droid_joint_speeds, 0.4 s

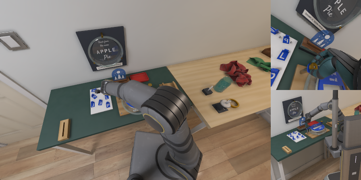R joints -62 23 -7 104 -45 41 90, 392 344 899, 0 0 -100, 100 -4 0, 18, tips 9 25 104, 20 54 105, 6 57 105. Torso joints 497. Base. Camera 12 171 1460, 59 8 -80, 13 -99 0

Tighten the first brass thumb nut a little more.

[-0.04, 0.06, -0.02, -0.09, 0.05, 0.15, 0.15, 0.96, 0.003, -0.001, 0.002, 0.000, 0.000, 0.000, -0.002, -0.003, -0.002, 0.000, 0.000, 0.000, 0.000]
